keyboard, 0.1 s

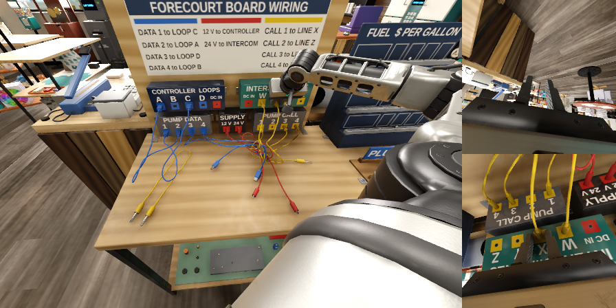R 173 285 594, -4 76 65, -100 1 -7, 24. L -512 230 17, -41 76 50, -77 0 -64, 27. Base. Head -40 43. Camera 472, 0 68 73, 100 0 0

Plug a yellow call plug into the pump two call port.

R> r2 s1
